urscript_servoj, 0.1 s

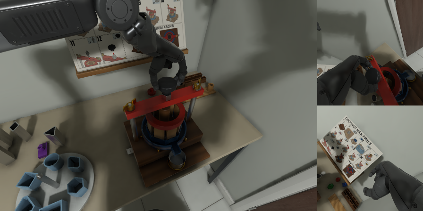R joints 117 47 -65 58 100 -83 -18, 590 -331 503, 21 15 -97, 79 56 26, 22, tips 14 21 124, 15 73 126, 6 43 74, -10 40 66, -21 39 59. L joints 114 13 -90 91 109 -57 0, 428 -119 307, 0 0 -100, -20 98 0, 47, tips 16 -15 125, 24 -77 125, 6 -77 126, -10 -43 56, -22 -42 51. Torso joints 249. Base. Head -13 43. Camera 113 -21 576, 65 -16 -74, -22 -98 2
servoj([2.0389, 0.8223, -1.1426, 1.0172, 1.7401, -1.4570, -0.3080]) # right
rq_move(195) # right
set_thumb([0.014, 0.021, 0.124]) # right
set_index([0.015, 0.073, 0.126]) # right
set_middle([0.006, 0.043, 0.074]) # right
set_ring([-0.010, 0.040, 0.066]) # right
set_little([-0.021, 0.039, 0.059]) # right
servoj([1.9955, 0.2333, -1.5759, 1.5848, 1.9054, -0.9917, -0.0034]) # left
rq_move(130) # left
set_thumb([0.016, -0.015, 0.125]) # left
set_index([0.024, -0.077, 0.125]) # left
set_middle([0.006, -0.077, 0.126]) # left
set_ring([-0.010, -0.043, 0.056]) # left
set_little([-0.022, -0.042, 0.051]) # left
set_torso([0.249])
set_base([0.000, 0.000, 0.0000])
set_head([-0.2204, 0.7578])

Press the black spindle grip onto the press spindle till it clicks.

rq_move(196) # right
servoj([1.9923, 0.2366, -1.5797, 1.5930, 1.8984, -0.9882, 0.0008]) # left
rq_move(168) # left
set_thumb([0.017, -0.045, 0.118]) # left
set_index([0.023, -0.062, 0.122]) # left
set_middle([0.006, -0.061, 0.121]) # left
set_ring([-0.011, -0.042, 0.056]) # left
set_little([-0.021, -0.041, 0.051]) # left
set_base([0.000, 0.000, 0.0001])
